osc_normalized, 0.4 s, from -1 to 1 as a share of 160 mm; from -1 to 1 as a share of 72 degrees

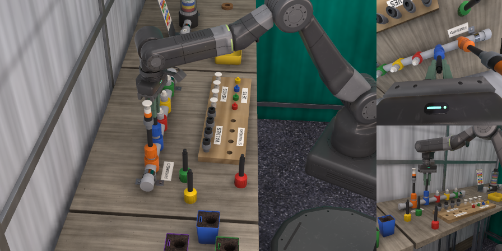R 556 399 149, 0 0 -100, -22 98 0, 14. Base. Camera -189 1369 1063, 43 -66 -62, -84 -53 -1

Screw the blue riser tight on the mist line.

[-0.002, -0.002, -0.001, 0.000, -0.001, -0.660, 0.86, 0.000, 0.000, 0.000]
